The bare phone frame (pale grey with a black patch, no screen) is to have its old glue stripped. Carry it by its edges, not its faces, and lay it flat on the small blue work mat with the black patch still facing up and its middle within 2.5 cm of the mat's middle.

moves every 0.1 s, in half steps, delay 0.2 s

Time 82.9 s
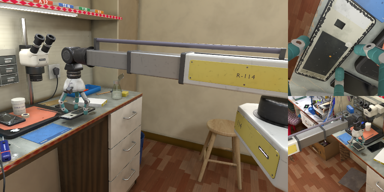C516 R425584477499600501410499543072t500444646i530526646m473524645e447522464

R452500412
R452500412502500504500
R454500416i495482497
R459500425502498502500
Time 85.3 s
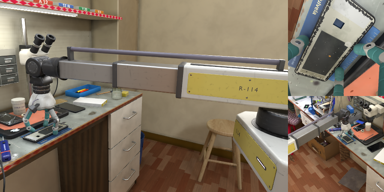C516 R406591445496600503409495541072t500443646i531525645m473524645e432529435

Rm499500500
Rt500499500i502500500m498500500
Rt500499500i502500500
Rt500495500i506502500m495502500
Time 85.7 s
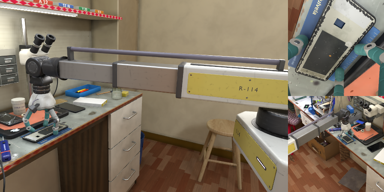C516 R406591445496600503409495541075t500441646i531526645m472524645e432529435

Rt500493500i513504501m487503501
Rt500493500i517505501m482505501
Rt500497500i514503501m482504501
Rt500501500
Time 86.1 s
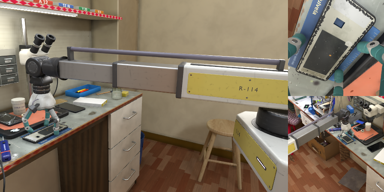C516 R406591445496600503409495541089t500435646i539528646m464526646e432529435

Ri504500500
Rt500503500
Rt500503500
Rt500503500m499500500
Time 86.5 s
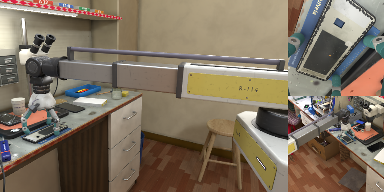C516 R406591445496600503409495541105t500435646i550530647m450530646e432529435

Rt500503500
Rt500503500
Rt500503500
hold
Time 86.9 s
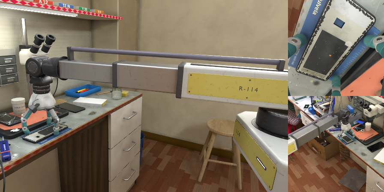C516 R406591445496600503409495541103t500438646i551530647m449530647e432529435

R500498500
R500486500e500486500
R500468500e500470500
R500452500e500456500
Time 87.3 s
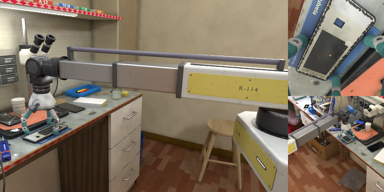C516 R406590445496600503409495541102t500441646i551530647m449530647e432529435

R500442500e500452500
R500440500e500454500
R502440500e500454500
R500442500e500454500
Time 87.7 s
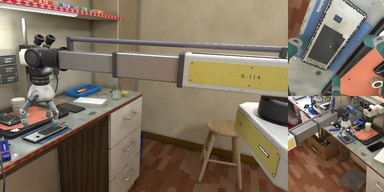C516 R406581445496600503409495541102t500441646i551530647m449530647e432521435

R500440500e500454500
R500442500e498454500
R500450500e498454502
R500466500e498466502
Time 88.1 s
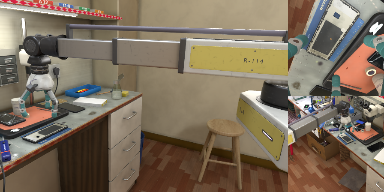C516 R406570445496600503409495541102t500441646i551530647m449530647e433509435

hold
hold
hold
hold
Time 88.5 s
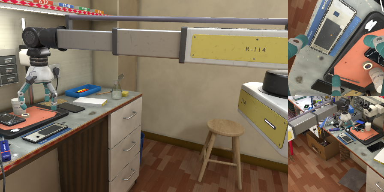C516 R406566445496600503409495541102t500441646i551530647m449530647e432504435

hold
hold
hold
hold
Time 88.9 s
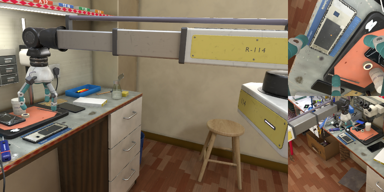C516 R406566445496600503409495541102t500441646i551530647m449530647e432504435

hold
hold
hold
hold
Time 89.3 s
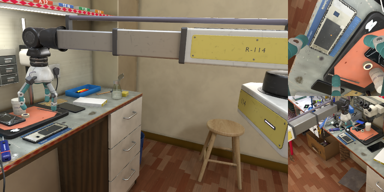C516 R406566445496600503409495541102t500441646i551530647m449530647e432504435

hold
hold
hold
hold
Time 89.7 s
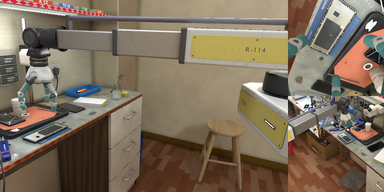C516 R406566445496600503409495541102t500441646i551530647m449530647e432504435

hold
hold
hold
hold
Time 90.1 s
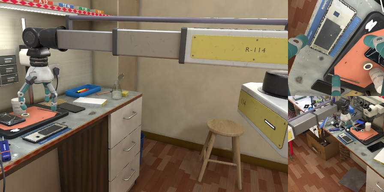C516 R406566445496600503409495541102t500441646i551530647m449530647e432504435

done
